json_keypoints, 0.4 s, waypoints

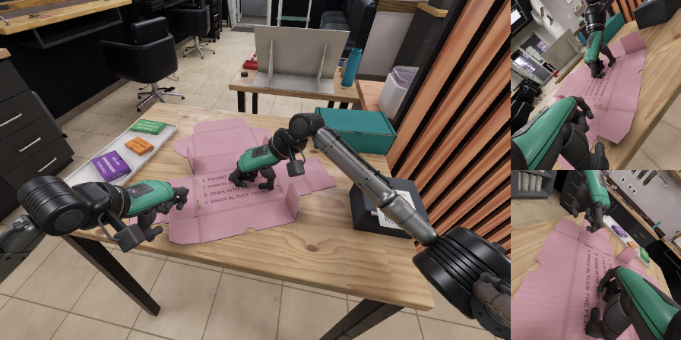R 543 -50 -4, 1 0 -100, 23 97 1, 17, tips 15 24 104, 17 68 105, 7 44 73, -9 41 64, -22 39 58. L 450 135 18, 8 -6 -100, -81 58 -10, 29, tips 16 -16 107, 16 -77 108, 6 -44 74, -9 -40 66, -21 -39 59. Base. Head -6 34. Camera 162 -10 434, 72 -9 -69, -10 -99 2
{"right": {"points": [541.6, -50.7, 115.9, 539.0, -68.0, -4.2, 547.3, -32.2, -3.9], "thumb": [14.7, 24.2, 103.9], "index": [17.5, 68.1, 105.0], "middle": [6.6, 43.9, 72.9], "ring": [-9.5, 40.7, 64.4], "little": [-21.6, 39.0, 58.3]}, "left": {"points": [440.9, 141.9, 137.6, 430.4, 149.4, 15.8, 470.2, 120.9, 20.5], "thumb": [16.0, -16.3, 107.0], "index": [15.9, -77.3, 107.8], "middle": [6.4, -43.5, 74.2], "ring": [-9.5, -39.8, 65.7], "little": [-21.1, -38.6, 59.2]}, "base": [0.0, 0.0, 0.000], "head": [-0.106, 0.593]}

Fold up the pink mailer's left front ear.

{"right": {"points": [542.1, -50.4, 101.5, 537.5, -70.1, -18.4, 546.6, -31.0, -18.5], "thumb": [16.3, 22.7, 106.1], "index": [16.4, 71.2, 107.7], "middle": [6.7, 43.9, 72.2], "ring": [-9.5, 40.8, 64.5], "little": [-21.3, 39.4, 57.7]}, "left": {"points": [443.4, 141.3, 119.3, 432.6, 148.9, -2.5, 472.4, 120.5, 2.1], "thumb": [16.0, -16.2, 107.1], "index": [15.8, -77.2, 107.8], "middle": [6.4, -43.5, 74.3], "little": [-20.9, -38.6, 59.3]}, "base": [0.0, -0.1, -0.001]}
